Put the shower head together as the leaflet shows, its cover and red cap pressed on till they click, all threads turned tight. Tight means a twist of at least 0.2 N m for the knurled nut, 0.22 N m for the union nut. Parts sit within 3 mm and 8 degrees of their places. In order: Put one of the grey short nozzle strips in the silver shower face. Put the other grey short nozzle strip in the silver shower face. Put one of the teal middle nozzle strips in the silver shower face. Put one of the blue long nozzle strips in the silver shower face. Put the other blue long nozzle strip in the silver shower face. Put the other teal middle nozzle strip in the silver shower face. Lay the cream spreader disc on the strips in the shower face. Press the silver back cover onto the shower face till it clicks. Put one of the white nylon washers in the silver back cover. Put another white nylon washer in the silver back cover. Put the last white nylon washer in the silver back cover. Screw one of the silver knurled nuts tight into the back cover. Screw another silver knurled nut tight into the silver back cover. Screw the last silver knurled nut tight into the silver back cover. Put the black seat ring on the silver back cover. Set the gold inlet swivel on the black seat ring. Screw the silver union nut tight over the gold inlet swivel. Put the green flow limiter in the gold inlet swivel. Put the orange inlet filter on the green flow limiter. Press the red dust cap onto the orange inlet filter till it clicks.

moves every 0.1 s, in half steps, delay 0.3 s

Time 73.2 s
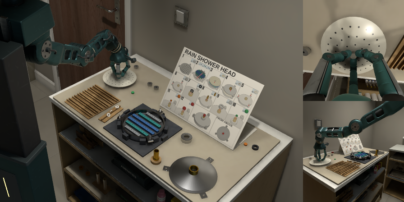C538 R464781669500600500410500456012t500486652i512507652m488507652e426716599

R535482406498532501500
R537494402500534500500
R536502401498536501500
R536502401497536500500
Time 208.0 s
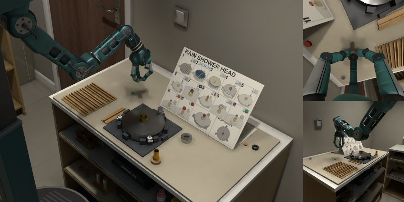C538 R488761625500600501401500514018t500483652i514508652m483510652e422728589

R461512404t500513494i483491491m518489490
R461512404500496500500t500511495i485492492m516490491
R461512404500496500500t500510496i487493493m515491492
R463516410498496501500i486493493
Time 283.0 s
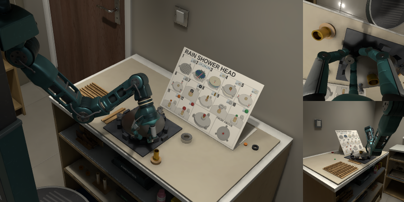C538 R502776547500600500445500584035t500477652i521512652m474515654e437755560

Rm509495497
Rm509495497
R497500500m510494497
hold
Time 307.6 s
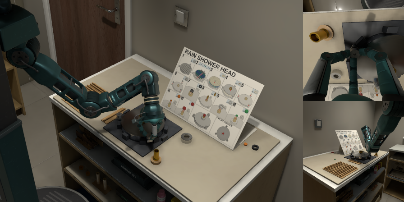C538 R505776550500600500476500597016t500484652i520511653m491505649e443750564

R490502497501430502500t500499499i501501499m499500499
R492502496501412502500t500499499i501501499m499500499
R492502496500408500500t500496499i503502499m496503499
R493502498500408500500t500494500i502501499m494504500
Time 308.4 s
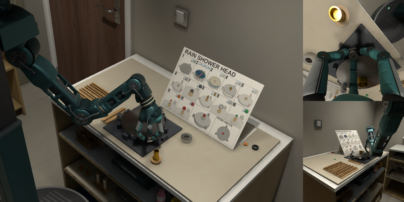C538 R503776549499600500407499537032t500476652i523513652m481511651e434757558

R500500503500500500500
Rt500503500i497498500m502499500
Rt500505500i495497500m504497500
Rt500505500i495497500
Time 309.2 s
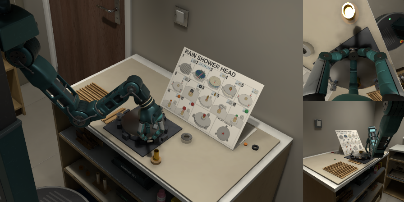C538 R503776549500600500405500530024t500480653i518510653m482510653e433758558

Rt500508497i489494494m509495495
Rt500521490i473485483m524486484
Rt500527485i466480475m531482476
Rm530483477
Rt500524486m530483476
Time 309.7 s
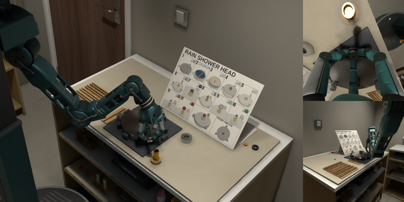C538 R503776549500600500405500530020t500481652i516509652m485508652e433758558

Ri469482477
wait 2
R500498500500530500500
R498498501500558500500
R500498503500568500500t500525485i467482475m532481474
R501498502500566500500t500529482i464480471m535480470
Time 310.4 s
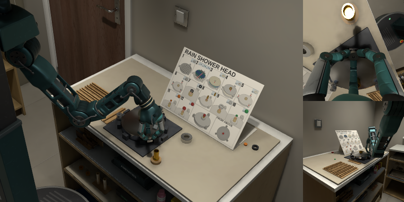C538 R503777549500600500405500533018t500483652i515509652m485509652e434757558

R503498498499542498500t500533479i462479467m536479468
Rt500536476i461478464m536479466
Rt500534477i459477463
Ri459477462
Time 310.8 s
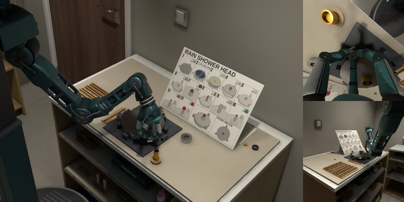C538 R503776550500600500430500571017t500481652i515509652m487507651e436756561

R498498497500508500500
R498498497500532500500
R498498497500552500500
R496498498500540500500t500532479i458476462m536480468
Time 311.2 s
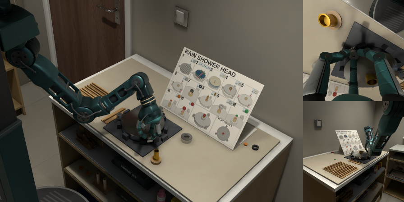C538 R504776550500600500433500574017t500483651i516509652m488507650e437755561

hold
hold
Rt500523486i464480474m529484478
Rt500508496i486492494m511494494
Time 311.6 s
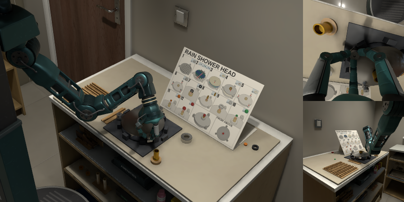C538 R504776549500600500452500588017t500484650i518510653m487507650e439753562

Rt500499500i500500501m500500501
Rt500499500i501500500m499501500
Rt500499499i501501499m499501499
Rt500499499i502501499m499500499
Rt500498499i503502499m498501499
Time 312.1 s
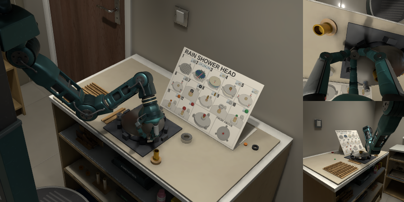C538 R504776549500600500453500588021t500482651i519511654m486508652e439753562

hold
hold
hold
hold
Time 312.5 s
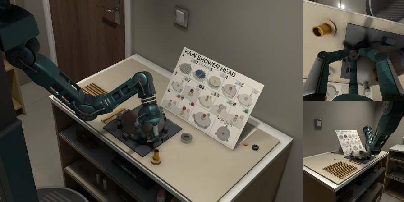C538 R503776549500600500454500589026t500479651i521512653m483510651e439753562

R500486500
R501472504500498500500
R505468526500490500500m499501500
R507470552500480500500t500499501m498501501
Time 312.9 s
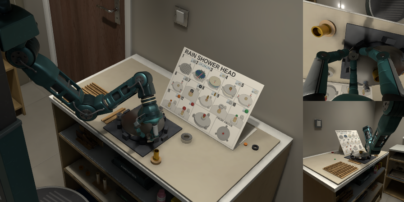C538 R503775549500600500454500589028t500478651i522513653m483510651e439753562

R510476577500472500500t500498501i499500500m497502501
R513480590500468500500t500498501
R512482593500466500500t500498501m498501501
R512482593500464500500m498501501
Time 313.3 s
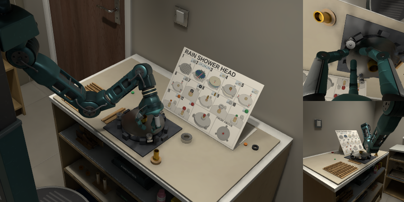C538 R505769560500600500442500581030t500478651i522513653m481511651e442751567

R512484593501464502500
R513484595501466502500
R514484589502466499500
R511484582502470499500
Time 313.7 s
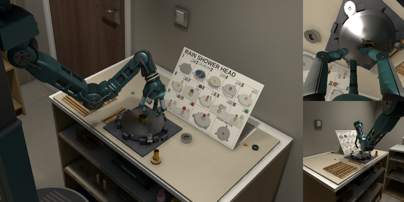C538 R508765580500600499422500563032t500476652i522512652m479512652e444747577

R508488564500476500500
R506492541500484500500
R503496518
R502498506502498499500
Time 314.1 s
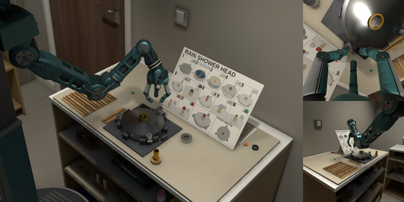C538 R511762599499600499410500543033t500476652i522512652m479512652e445742585

hold
hold
hold
B500500504
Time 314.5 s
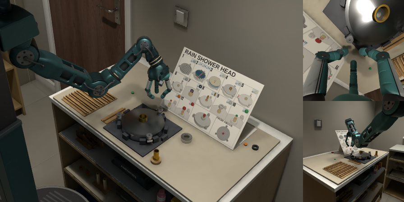C538 R511761601500600500409500541033t500476652i522512652m479512652e445742586

B499500511
B499500519
B498500527
R497500502 B498500535
B497500542
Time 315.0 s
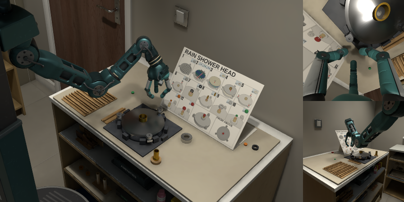C538 R510762603500600500408500539033t500476652i522512652m479512652e444742588

B497500548
B496500554
B496500559
R498498501 B496500564
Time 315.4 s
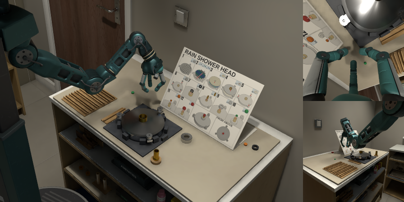C538 R501762617500600500404500529033t500476652i522512652m479512652e437742595

B496500569
B495500574
B495500576
R500500500 B495500579
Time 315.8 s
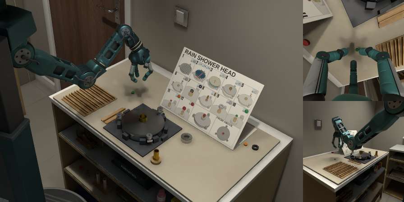C538 R484761638500600500401500510033t500476652i522512652m479512652e425742605

B495500581
B494500583
B494500583
B494500582
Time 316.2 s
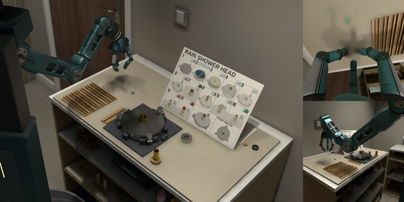C538 R458761660500600500401500487033t500476652i522512652m479512652e408742614

B495500582
B495500579
B495500577
B495500573
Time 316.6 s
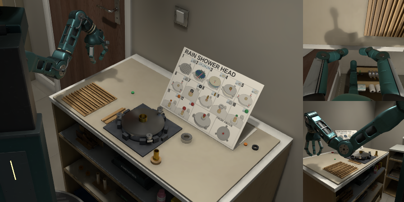C538 R425761675500600500407500462033t500476652i522512652m479512652e388742618

B495500570
B495500565
B496500560
R502500499 B497500553
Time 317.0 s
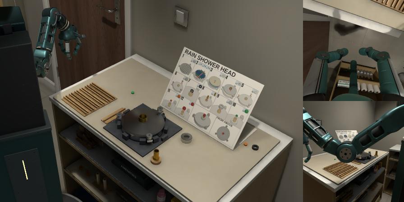C538 R389761681500600500420500440033t500476652i522512652m479512652e370742617

B497500547
B497500539
B497500533
B498500525
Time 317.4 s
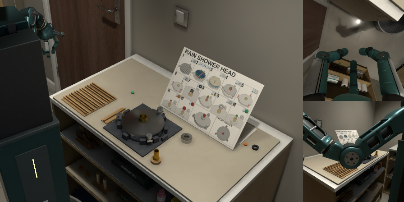C538 R367761681500600500430500429033t500476652i522512652m479512652e357742614

R503500500 B499500518
B499500510
R501500502 B498500503
B494500500
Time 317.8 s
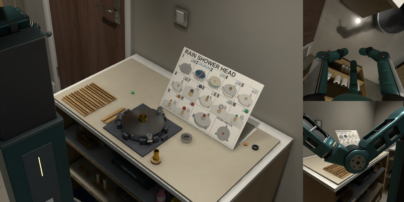C538 R354761678500600500437500422033t500476652i522512652m479512652e351742611

B485500499
B476500500
B467500501
B460500502
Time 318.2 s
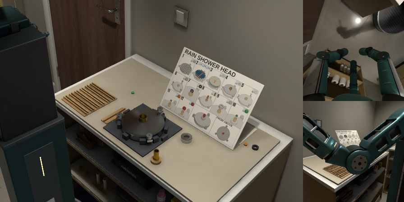C538 R354762677500600500438500422033t500476652i522512652m479512652e353742609

B452500501
B446500501
B442500501
B437500501
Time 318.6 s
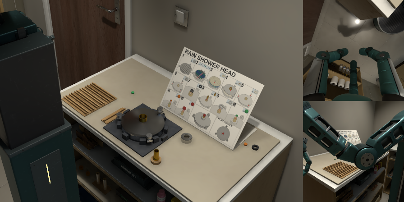C538 R367762664500600500438500422033t500476652i522512652m479512652e364742596

B434500500
B432500500
B431500500
B431500500
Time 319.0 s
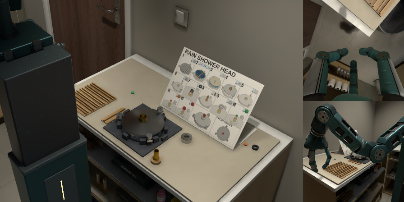C538 R382762646500600500438500422033t500476652i522512652m479512652e383742576

B433500499
B436500499
B439500500
B443500500
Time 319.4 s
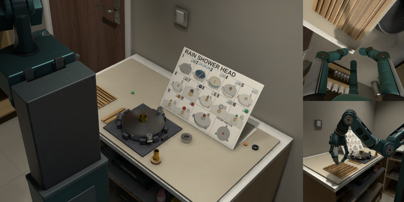C538 R403761623500600500438500422033t500476652i522512652m479512652e403742553

B449500500
B456500500
B463500500
B472500500
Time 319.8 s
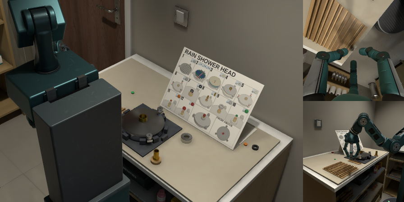C538 R421761604500600500438500422033t500476652i522512652m479512652e420742535

B480500500
B489500500
B496500498
B501500494
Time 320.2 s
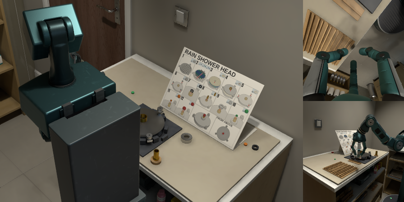C538 R431761592500600500438500422033t500476652i522512652m479512652e429742525

B502500486
B502500479
R504500499 B503500472
B504500466
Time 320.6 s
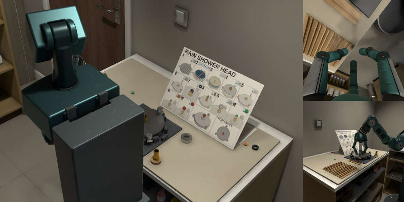C538 R433761592500600500437500422033t500476652i522512652m479512652e430742525

B505500459
B505500454
B506500448
B507499443
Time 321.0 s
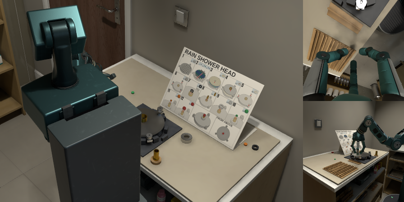C538 R446761594500600500430500428033t500476652i522512652m479512652e438742528

R503498500 B507499438
B508499434
B508499430
B509499426
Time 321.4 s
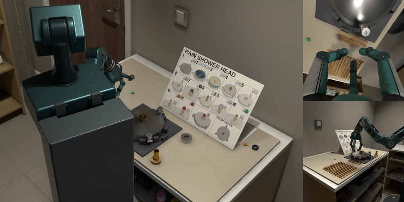C538 R468761595500600500419500441033t500476652i522512652m479512652e450742532

B509499422
R502500499500502500500 B510499420
B510499418
B510499418
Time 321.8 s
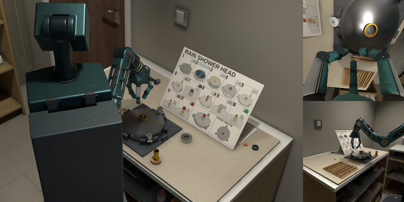C538 R499761592500600500408500460033t500476652i522512652m479512652e468742533

B509499417
B509499417
B510499417
B510499419
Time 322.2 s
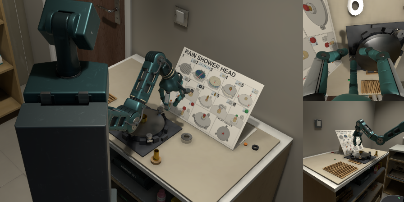C538 R532761579500600500401500485033t500476652i522512652m479512652e487742530

B509499421
B509499424
B509499427
B508499430
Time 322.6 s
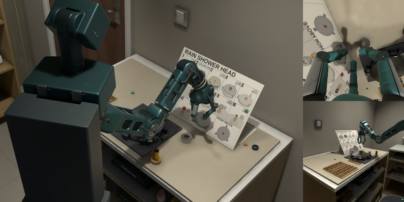C538 R561761558500600500400500510033t500476652i522512652m479512652e505742523

R498500501 B507499434
B507499439
B507499444
B506499449
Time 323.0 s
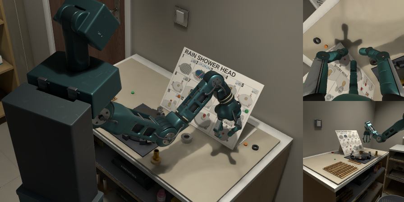C538 R581761535500600500405500532033t500476652i522512652m479512652e519742513

B505499455
R498500501 B504499461
B503499468
B503499474
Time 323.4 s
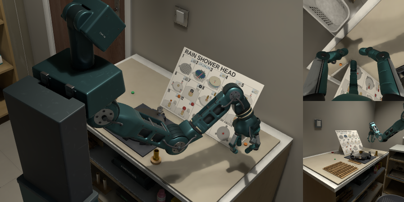C538 R593761514500600500412500547033t500476652i522512652m479512652e527742504

R498498501500498500500 B502499481
R500500503 B501499488
hold
hold
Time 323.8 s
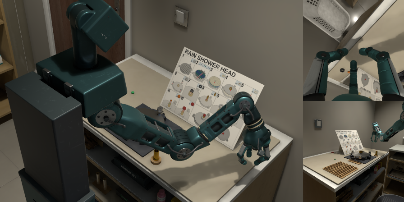C538 R597761502500600500417500555033t500476652i522512652m479512652e531742498

hold
Rt500497501i502501501m498501501 B500500500
Rt500484505i513507504m487508504
Rt500465505i531518505m469518505
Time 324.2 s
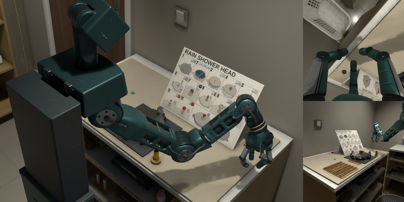C538 R598761501500600500417500556033t500476652i522512652m479512652e531742498

Rt500454501i544525500m456525500
Rt500458496i539523496m461523496
Rt500472495
hold
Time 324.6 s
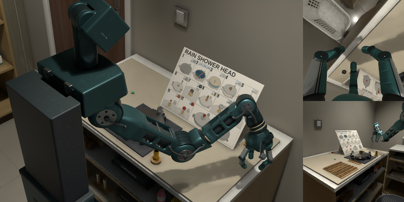C538 R598762501500600500417500556078t500451658i541524658m459523658e531742498

hold
hold
hold
R506500511500494500500t500510500i496498500m504498500
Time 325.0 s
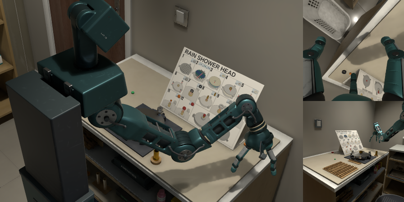C538 R598762501500600500417500556148t500416653i572542653m428542653e531742498

R511502522500490500500t500513500i491495500m509495500
R516502531500486500500i490494500m510494500
R519502536500484500500t500508499i491495499m509495499
R521502542500480500500i491495499m509495499
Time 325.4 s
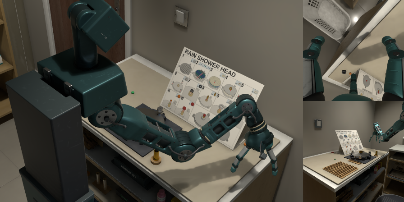C538 R599762502500600500415500553144t500421653i570541653m430540653e531741499

R523502548500478500500t500505500i491495500m510494500
R526504548500478500500t500505500i490494500m511494500
R527502550502476499500t500507500i489494500m511494500
R527502550502476499500t500508500i490494500m510494500
